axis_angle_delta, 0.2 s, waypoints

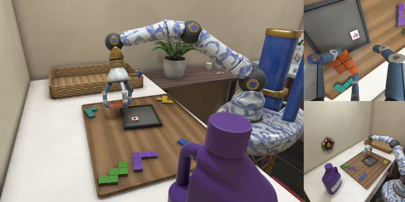R 521 -324 85, 12 31 -94, 97 17 17, 92, tips 0 -43 146, 51 29 147, -50 34 146. Camera 961 347 471, -61 -67 -42, -75 67 2

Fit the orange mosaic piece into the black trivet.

position: -1.7 0.3 0.0; rotation: 0.00 0.00 1.00 9.3; gripper: 7.8; thumb: 0.0 0.9 -0.2; index: 0.0 0.0 0.0; middle: 0.9 -1.1 0.0
